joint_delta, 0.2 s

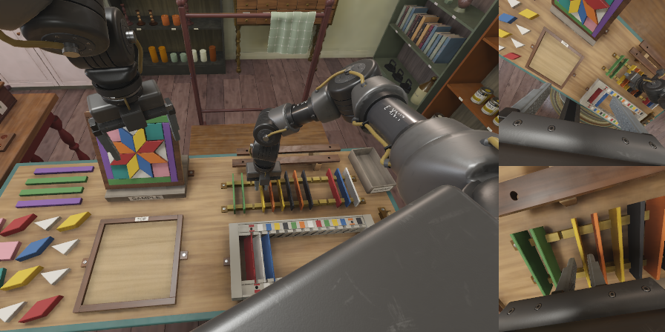R joints 74 31 -119 80 -50 -7 -18, 526 -268 60, 0 0 -100, -39 -92 0, 22. L joints 134 -11 -137 93 -33 39 -163, 529 27 430, 0 0 -100, 0 -100 0, 110. Torso joints 912. Camera 141 5 804, 52 -30 -80, -46 -89 3

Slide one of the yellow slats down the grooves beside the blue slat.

R483490498478513499491500 L499501499500501500499500
